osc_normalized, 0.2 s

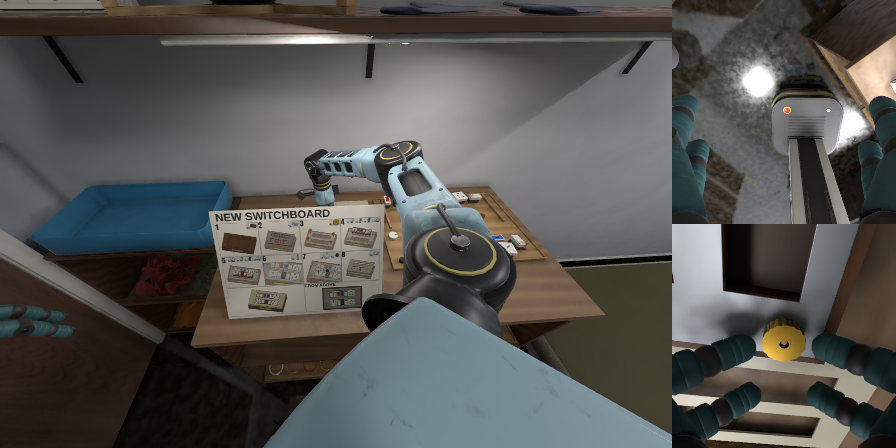R 486 -547 42, -6 -7 -100, 75 -66 0, 31, tips 18 -23 109, 19 24 109, -19 23 109, -19 -23 109. L 523 142 271, 0 0 -100, 0 -100 0, 112, tips 19 66 131, 19 -66 131, -19 -66 131, -19 66 131. Base. Head -54 46. Camera 101 -67 625, 40 -57 -72, -81 -58 0

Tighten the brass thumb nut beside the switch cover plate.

[0.017, -0.010, 0.004, 0.006, -0.001, 0.261, 0.44, 0.000, 0.000, 0.000, 0.000, 0.000, 0.000, 0.000, 0.000, 0.000, 0.000, 0.000, 0.000, 0.000, 0.000, 0.000, 0.000, 0.000, 0.000, -1.00, 0.000, 0.000, 0.000, 0.000, 0.000, 0.000, 0.000, 0.000, 0.000, 0.000, 0.000, 0.000, 0.000, 0.000, 0.000, 0.000, 0.000]
